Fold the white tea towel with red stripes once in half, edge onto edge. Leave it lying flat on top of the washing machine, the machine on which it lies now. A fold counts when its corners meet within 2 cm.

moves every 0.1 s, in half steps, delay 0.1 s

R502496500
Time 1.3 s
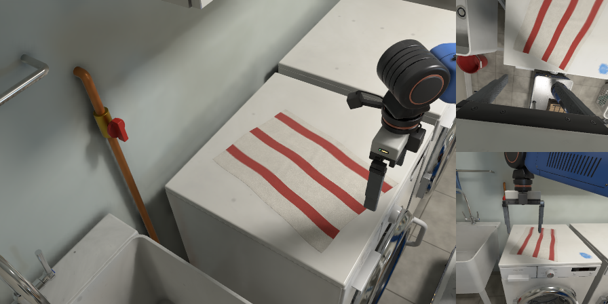C547 R560685387501600500559500581128

R489500509500498500500
R471506524500494502500
R446512541499488504500
R430516555501484504500
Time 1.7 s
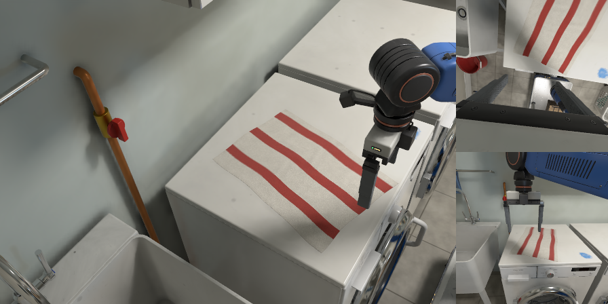C547 R556686390500600500556500583128

R414520567501482504500
R403524574501482504460
R399526579501482506460
R399528579501480506460
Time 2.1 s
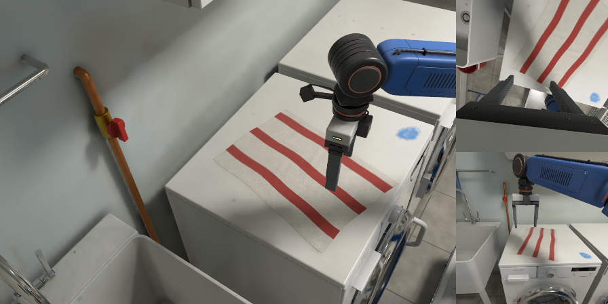C547 R537691404498600500545502589088

R399530579501480506460
R399532579503482506479
R401532580503482506500
R401532580503482506500
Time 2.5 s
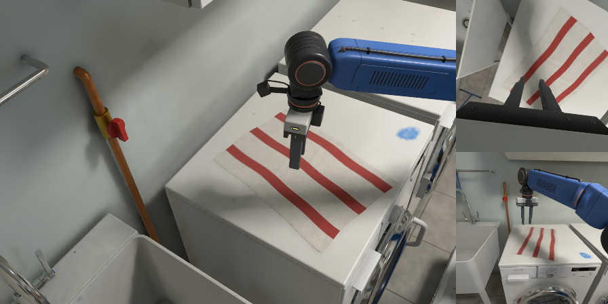C547 R516698421494600499533503595038

R401536580503482506500
R401540578503482506500
R403542576503480506500
R403546576503480506500
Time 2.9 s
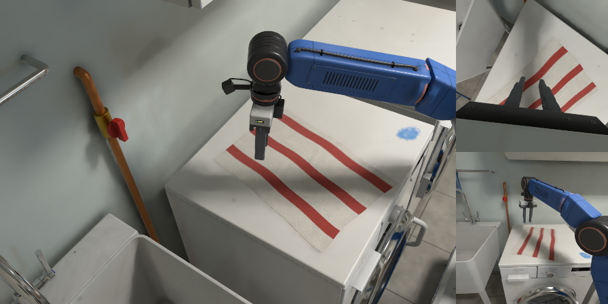C547 R495706437491600499519503598038

R410550571503482506500
R419554566503482506500
R432550554503482506500
R446548543503484504500
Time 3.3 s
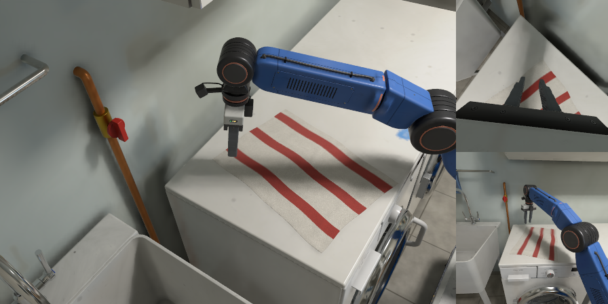C547 R476718451487599499505501600038

R462540529503486504500
R475534519501490504500
R489520511501494504500
hold
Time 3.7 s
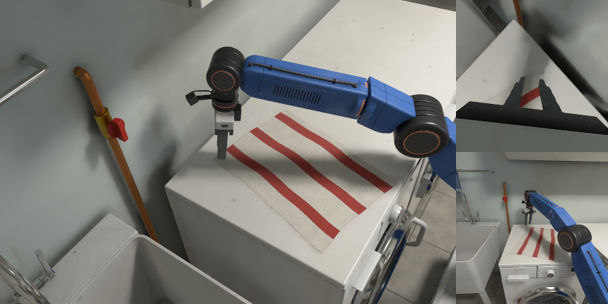C547 R469727457485599499496500600038

hold
R502496500500500500500
R502496500
hold
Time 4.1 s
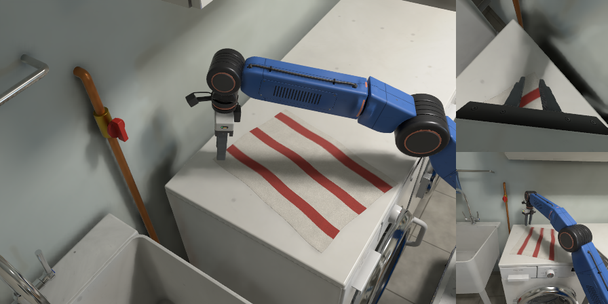C547 R468727457485599500496500600038

R502502500
R502516502
R502526502
R502524502
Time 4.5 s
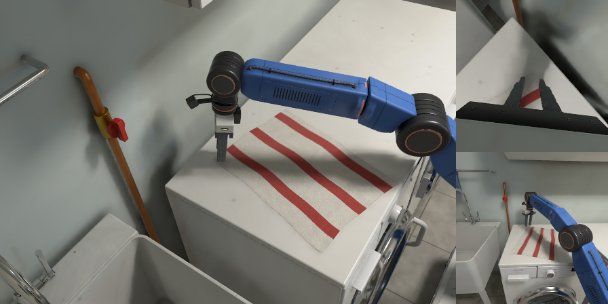C547 R469731457485599500496500600038

R502518500
R500512500
R502506500
R502502500500500500490
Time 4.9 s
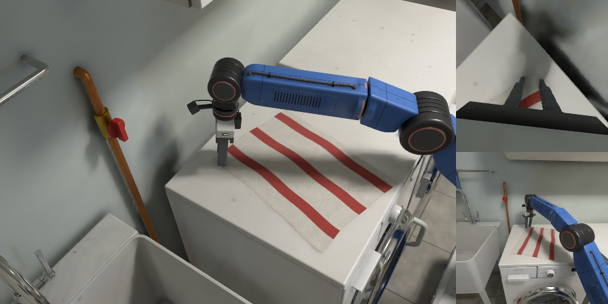C547 R468734458485599500496500600038

R502502498500500500490
R506502499500500500490
R512502498500500500490
R517502496500500500490
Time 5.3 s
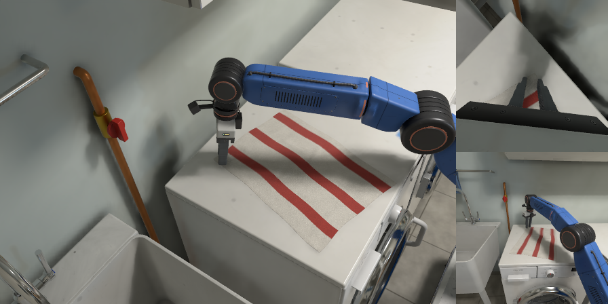C547 R470734457484599499496500600028

R515502496500500500490
R510502497
R506502499500500500491
R504502499500500500491
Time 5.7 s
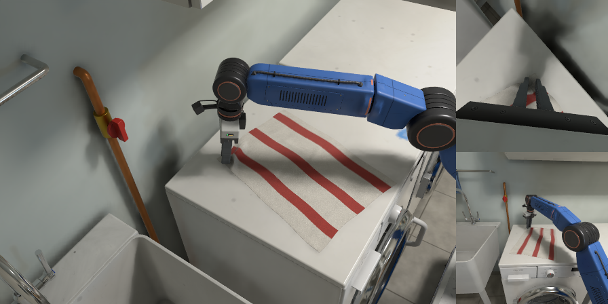C547 R471734457484599499496500600018

R504502499500500500491
hold
hold
hold
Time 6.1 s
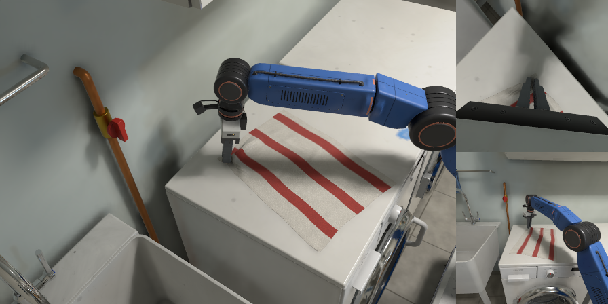C547 R472734457484599500496500600007

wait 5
R500500500
hold
hold
R502500500500500500495
hold
hold
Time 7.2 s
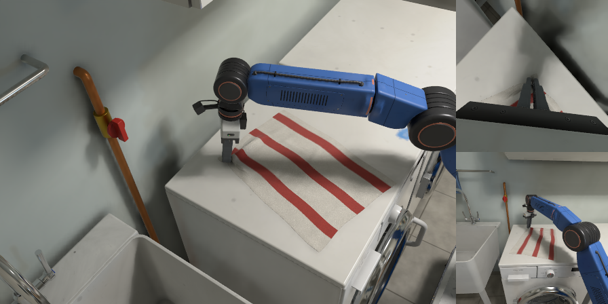C547 R472734457484599499496500600007

hold
hold
hold
R511482489500494498500
R523462479502486498500
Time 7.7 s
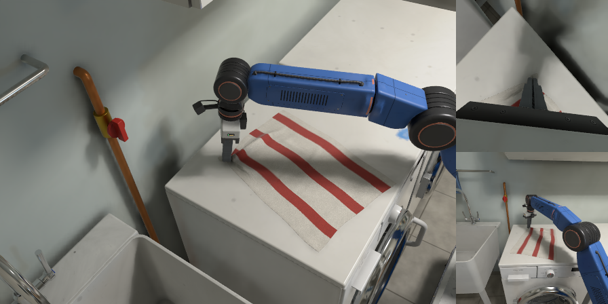C547 R472734456485599499494500600002

R534438468504480499500
R544424459504474497500
R549414448504472497500
R554406441504470497500
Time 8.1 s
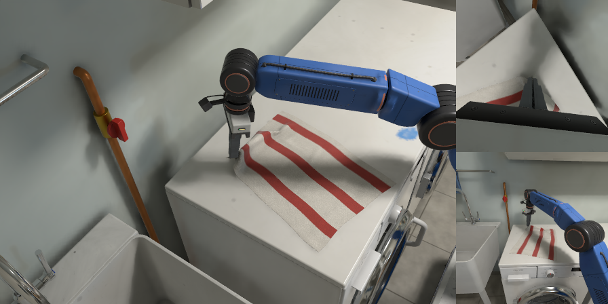C547 R479722450486599500480497598002

R555402435503470494500
R554402428503470494500
R552406428503470494500
R552406426503468496500
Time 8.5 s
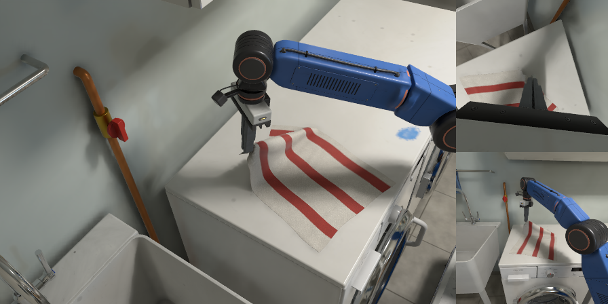C547 R490703436489599500460496591002

R555426419503470496500
R561452407503470496500
R563494401503470494500
R561532403501468494500
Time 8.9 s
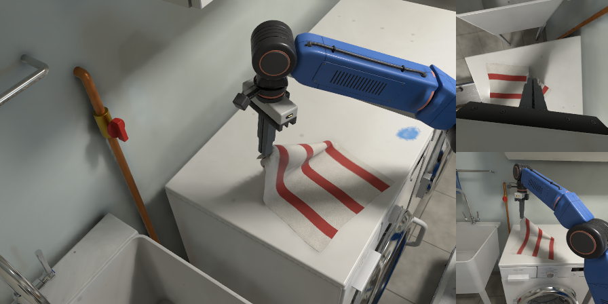C547 R501690418492600500440495580002

R556560409501470496500
R551568418500470498500
R544572429501470496500
R536574438501468496500
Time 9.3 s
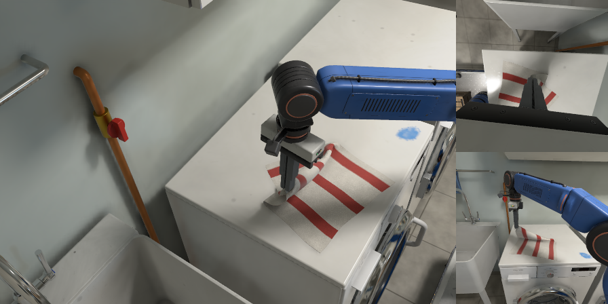C547 R513705399495600500422496563002

R531572450501470496500
R528566457501470496500
R522562469501470496500
R518556474500470498500
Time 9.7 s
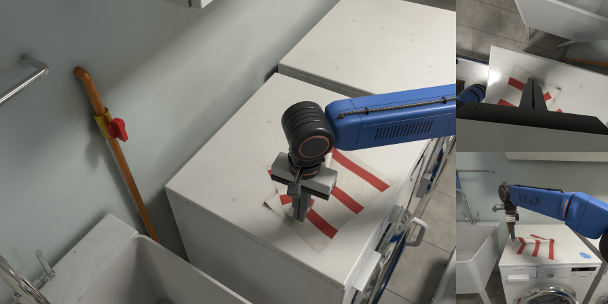C547 R518719390498600500412498547002

R515548482500472498500
R512542485501474496500
R510532489501480496500
R507524491500486498500
